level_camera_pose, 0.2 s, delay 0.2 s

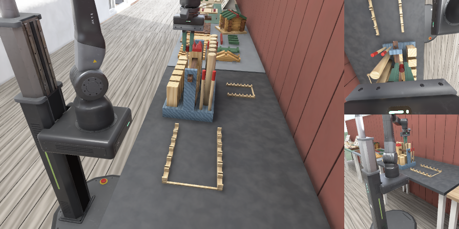R 65 314 938, 0 100 1, -98 0 18, 13. Base. Camera 1454, 1 56 83, 100 -1 0
R516578484500600501402500518013 B500500500

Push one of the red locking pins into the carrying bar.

R519587473500600500402500518000
